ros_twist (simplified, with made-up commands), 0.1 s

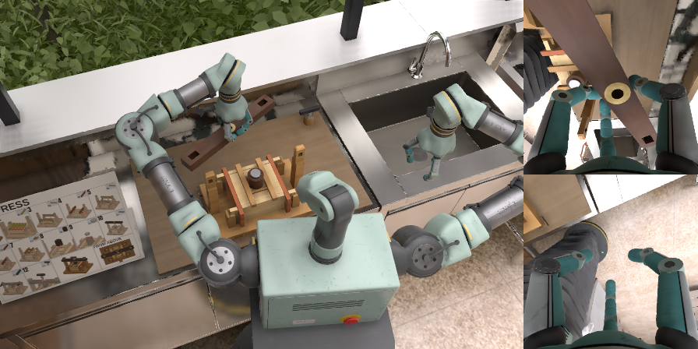R 332 -337 308, 0 0 -100, -57 -82 0, 59, tips 0 -38 146, 32 18 146, -33 19 146. L 513 181 277, 1 1 -100, 74 67 1, 35, tips 0 37 146, 11 -17 141, -10 -17 141. Base. Camera -394 163 1352, 57 -4 -82, -7 -100 0

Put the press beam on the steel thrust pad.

right_twist: {linear: {x: 0.000, y: 0.000, z: 0.000}, angular: {x: 0.00, y: 0.00, z: 0.00}}
right_gripper: {position: 0.059}
right_thumb: {thumb_x: 0.000, thumb_y: 0.000, thumb_z: 0.000}
right_index: {index_x: 0.000, index_y: 0.000, index_z: 0.000}
right_middle: {middle_x: 0.000, middle_y: 0.000, middle_z: 0.000}
left_twist: {linear: {x: -0.145, y: -0.102, z: 0.045}, angular: {x: 0.01, y: -0.02, z: -0.73}}
left_gripper: {position: 0.020}
left_thumb: {thumb_x: 0.000, thumb_y: 0.000, thumb_z: 0.000}
left_index: {index_x: 0.000, index_y: 0.000, index_z: 0.000}
left_middle: {middle_x: 0.000, middle_y: 0.000, middle_z: 0.000}
cmd_vel: {linear: {x: 0.000, y: 0.000}, angular: {z: 0.00}}
